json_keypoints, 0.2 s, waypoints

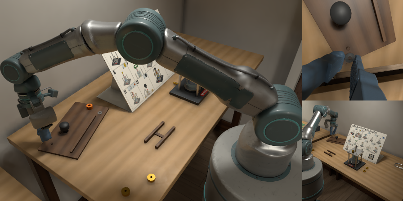R 603 389 60, -15 5 -99, -96 23 16, 16. Base. Camera -65 611 695, 52 -58 -62, -75 -66 0
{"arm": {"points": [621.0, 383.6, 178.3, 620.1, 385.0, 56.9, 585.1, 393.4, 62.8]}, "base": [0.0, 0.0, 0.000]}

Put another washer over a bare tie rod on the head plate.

{"arm": {"points": [606.4, 336.8, 201.1, 604.4, 337.3, 80.0, 571.5, 341.7, 85.2]}}
